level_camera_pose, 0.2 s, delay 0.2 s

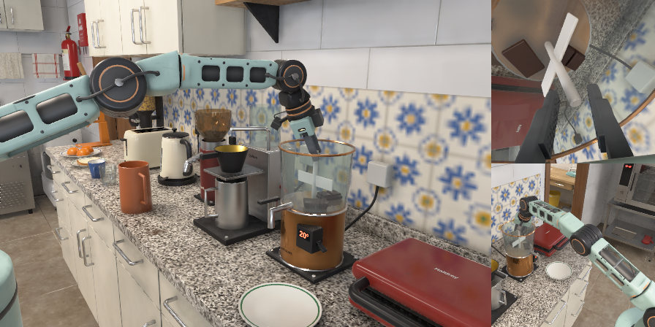R 187 235 958, 40 90 17, 26 -29 92, 29. Camera 1426, 0 25 97, 100 0 0
R547559489540590517526471592029

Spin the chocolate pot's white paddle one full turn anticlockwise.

R547559490540590518526470592040
